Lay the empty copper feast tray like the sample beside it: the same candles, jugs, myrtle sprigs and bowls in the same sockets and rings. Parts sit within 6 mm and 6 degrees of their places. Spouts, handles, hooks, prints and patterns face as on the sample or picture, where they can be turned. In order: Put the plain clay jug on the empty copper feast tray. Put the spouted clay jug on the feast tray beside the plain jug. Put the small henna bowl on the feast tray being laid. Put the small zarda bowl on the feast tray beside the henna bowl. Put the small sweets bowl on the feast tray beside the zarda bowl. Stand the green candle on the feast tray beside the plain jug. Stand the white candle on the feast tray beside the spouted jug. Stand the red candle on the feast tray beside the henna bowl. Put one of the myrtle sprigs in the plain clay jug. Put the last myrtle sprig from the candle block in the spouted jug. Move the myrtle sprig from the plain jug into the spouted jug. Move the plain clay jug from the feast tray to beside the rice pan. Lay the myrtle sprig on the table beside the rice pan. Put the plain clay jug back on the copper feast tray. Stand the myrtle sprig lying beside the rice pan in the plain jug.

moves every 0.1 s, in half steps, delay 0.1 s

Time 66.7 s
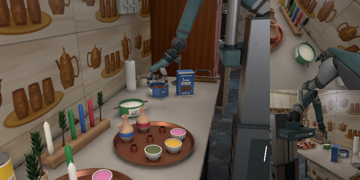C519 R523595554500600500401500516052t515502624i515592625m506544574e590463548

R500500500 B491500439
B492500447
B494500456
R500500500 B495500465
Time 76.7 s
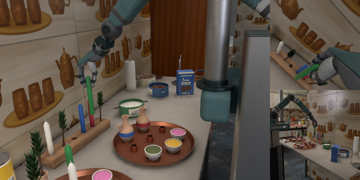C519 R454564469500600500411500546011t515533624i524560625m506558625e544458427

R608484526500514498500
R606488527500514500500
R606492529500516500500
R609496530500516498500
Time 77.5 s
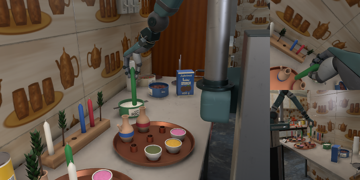C519 R495562478500600500423500564011t515533624i524560625m506558625e564445425

R604524529500522500500
R598536528500520500500
R583554524500518498500
R563564517500514498500
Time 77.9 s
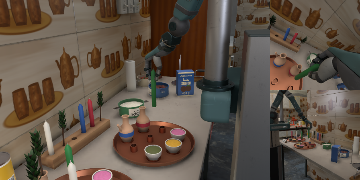C519 R517570483499600500435500576011t515533624i524560625m506558625e571443428

R537558513
R518542506
R507522503
hold
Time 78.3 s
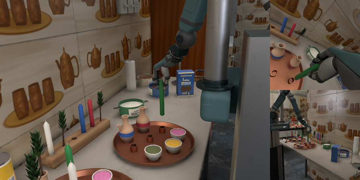C519 R522579485500600500437500578011t515533624i524560625m506558625e567447435

hold
hold
R500516500
R500534500
R498552500
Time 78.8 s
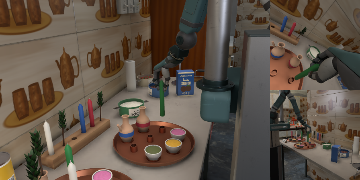C519 R522581485500600500437500578011t515533624i524560625m506558625e565449437

R498558502
R500546500
R502530500
R502518498
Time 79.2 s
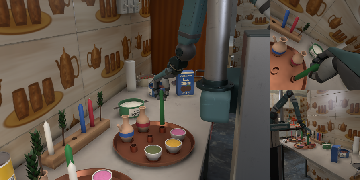C519 R522591485500600500437500578011t515533624i524560625m506558625e560456443

R502516500
R502520500
R502526500
R502528500
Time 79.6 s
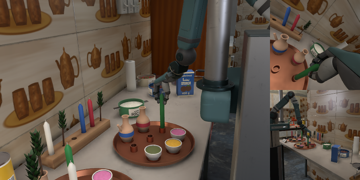C519 R522595485500600500437500578011t515532624i524560625m506558625e558459446

R502528500
R502518500
hold
hold
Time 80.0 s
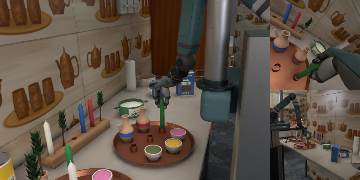C519 R522599485500600500437500578011t515533624i524560625m506558625e556461448

hold
R502506498
R502508498
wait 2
R502504500
R502500500t502515495i498493497m500493497
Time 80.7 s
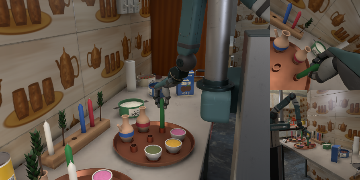C519 R522599485500600500437500578011t515533624i524560625m506558625e556461448

R500498500t501505499i499497499m500498499
R500498500t500499500i500501500m500501500
Rt500497500i500503500m500503500
Rt500495500i500505500m500505500
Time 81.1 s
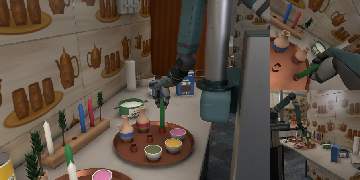C519 R522599485500600500437500578015t515530624i524562625m506560625e557461448

Rt500492500i500508500m500511500
Rt500494500m500509500
Rt500497500i500504500m500506500
R500496500m500501500
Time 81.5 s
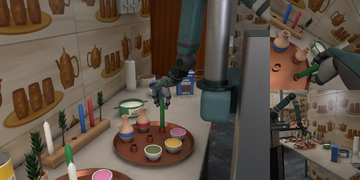C519 R522599485500600500437500578031t515524624i524569625m506569625e557461448

R500482500t500501500
R502466500t500499500i500501500m500501500
R502442500
R496426499
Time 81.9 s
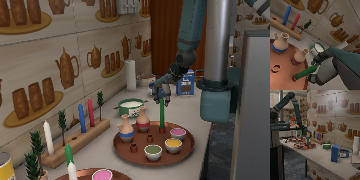C519 R522592485500600500437500578031t515524624i524570625m506570625e560456444

R477430488500494500500
R454446477500488500500
R428460468500482500500
R408468460500478500500
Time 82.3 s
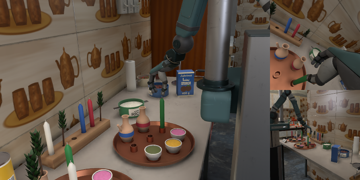C519 R516581482500600500433500574032t515523624i524570625m506570625e564450436

R400474454500476500500
R398478450500476500500
R398482450500476500500
R396486450500478500500
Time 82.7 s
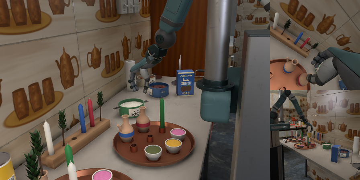C519 R496576473500600500421500562032t515523624i524570625m506570625e559449430

R395488448498480500500
R395488448498480502500
R398488450500480502500
R398490450500482502500
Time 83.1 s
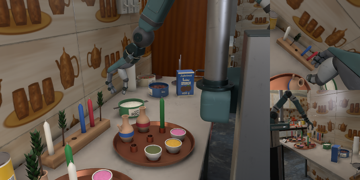C519 R472573463501600500412500547032t515523624i524570625m506570625e549453425

R398492450500484502500
R397492448500484502500
R397494448500484500500
R398496450500486500500
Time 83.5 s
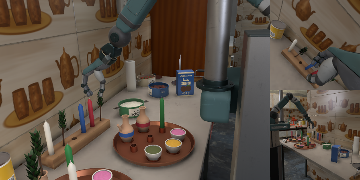C519 R451571453501600500407501537032t515523624i524570625m506570625e539459422

R398498452500486502500
R398502450500486502500
R399508450500488502500
R402516451500488502500
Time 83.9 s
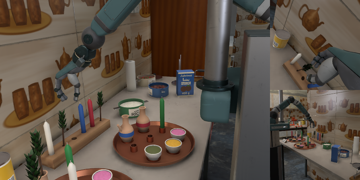C519 R430572443501600500404501527032t515523624i524570625m506570625e529470419

R411530457500490502500
R425540465500492502500
R454542477
R480538490
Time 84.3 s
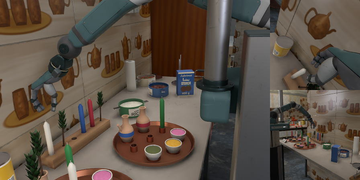C519 R415578436501600500402501522032t515523624i524570625m506570625e521482417

R495522497500500502500
hold
hold
R502500500
R502502500
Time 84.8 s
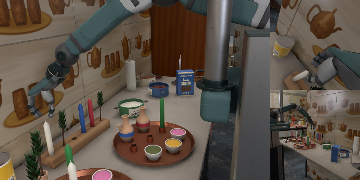C519 R413582436500600500402500521032t515523624i524570625m506570625e518487417

R500512500
R500524500
R500536500
R500542500
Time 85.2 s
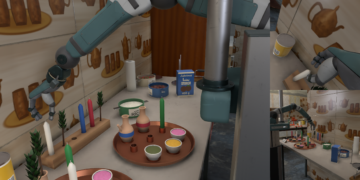C519 R413587436500600500402500521032t515523624i524570625m506570625e517490417

R502546500
R502546500t500504500i499496500m500495500
R500540500
R500530500t500504500m500495500
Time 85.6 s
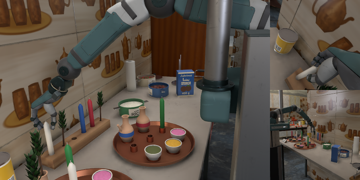C519 R413596436500600500402500521027t515526624i524567625m506567625e515496417

R500516500t500503500i500496500m500495500
Rt500503500i500496500m500495500
Rt500503500m500495500
Rt500503500i500496500m500495500
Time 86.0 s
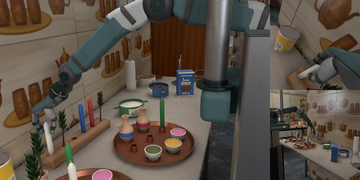C519 R413598436500600500402500521019t516529624i523563625m506561625e515497418

Rt500503500i500496500m500495500
Rt499499500i500496500m500499499
Ri500496500m500500499
Ri500496500
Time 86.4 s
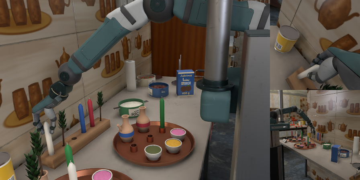C519 R413598436500600500402500521016t515528624i524559625m506560625e515497418

R502498500t500501500i500499500
R502486500t501509498i500498499m500497499
R500468500t502514496i499497498m500494498
R502446502t501511498m500496499
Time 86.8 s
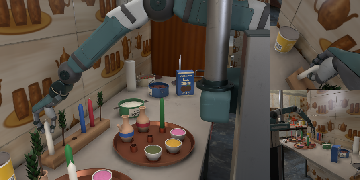C519 R413595436500600500402500521014t515530624i524559625m507559625e515495417

R510432500t501511497i499495498m499495498
R538434496t501512497i499494498m499494497
R568444492t501514496i499493498m499493497
R594454492500502498500t501516495i498492497m500492496
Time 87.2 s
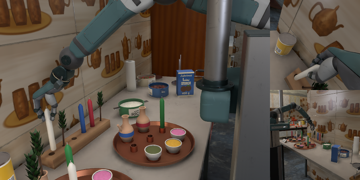C519 R420583435499600500402499521013t515531624i524559625m506559625e521481416

R607462496500504498500t502518494i498491497m500491496
R613470503500506498500i498490497
R614474507500506498500
R615476513500508498500t501518494
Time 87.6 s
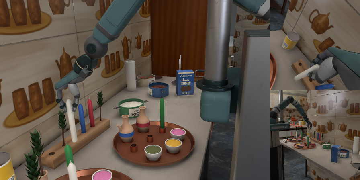C519 R440576435499600500403499524012t516532624i524558625m507559625e531466416

R615478521500510498500
R614482529500512498500
R612484536500514498500
R609484542500516498500
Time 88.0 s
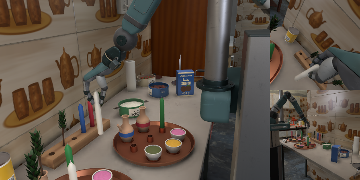C519 R466572440499600500405499533012t515532624i524558625m507559625e548451416

R606486549500518498500
R604490558500520498500
R601494565500522498500
R599502571500526498500
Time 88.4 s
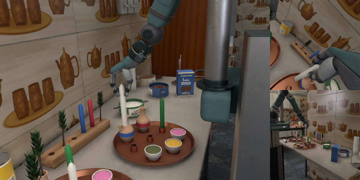C519 R487569450500600500411500546012t515532624i524558625m507559625e560445418

R595510574500526500500
R585524572500526500500
R571536567502522498500
R546542545502514498500
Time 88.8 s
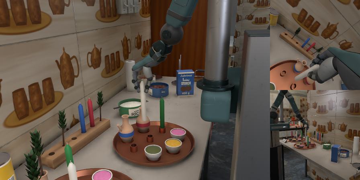C519 R504574463500600500420500560012t515532624i524558625m507559625e564444423

R522540526
R508526511500502500500
R503510505500502500500
hold
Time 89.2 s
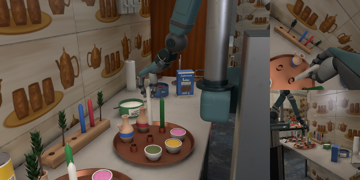C519 R507579466500600500422500563012t515532624i524558625m507559625e561447427

R502498502
hold
hold
R498516500
R498534500
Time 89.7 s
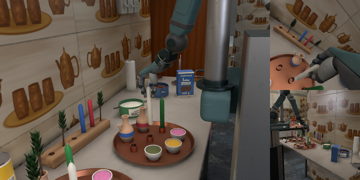C519 R507579467500600500422500563012t515532624i524558625m507559625e560448428

R496552499
R494556499500498500500
R496546499
R500528500
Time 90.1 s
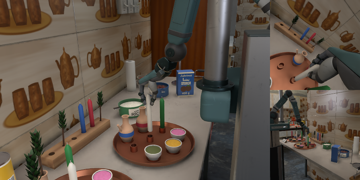C519 R506589466500600500422500563012t515532624i524558625m507559625e554453433

R502518500
R502516500
R502522500
R504526499
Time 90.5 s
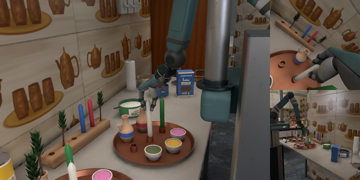C519 R506594466500600500422500562012t515532624i524558625m507559625e550457436

R506528499
R506528499
R502518500
hold
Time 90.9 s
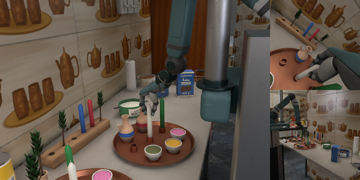C519 R507599466500600500422500563012t515531624i524558625m507559625e548461438

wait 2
R502508502
R502510500
R502510500
hold
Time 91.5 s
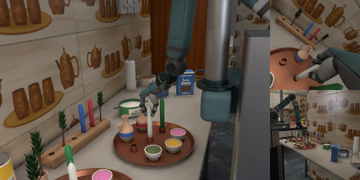C519 R507599466500600500422500563012t515531624i524558625m507558624e547461439

R500504500
R500500500t501514496i499493497m499493497
R500500502t500505499i500497499m500498499
Rt500499500i500501500m500501500
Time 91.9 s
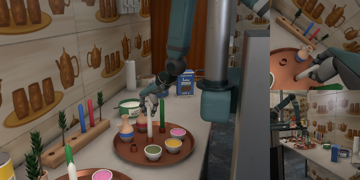C519 R507599466500600500422500563013t515531624i524558625m506559625e547461438

Rt500497500i500503500m500503500
R500500500t500495500i500505500m500505500
Rt500493500i500511500m500510500
hold
Rt500498500i500506500m500505501
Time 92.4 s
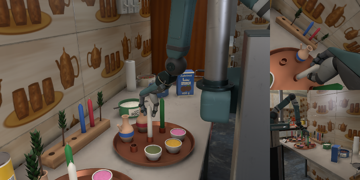C519 R507599466500600500422500563023t515526624i524563625m506564625e547461439

R500496500
R500484500
R502468500t500499500i500501500m500501500
R502444500t500499500
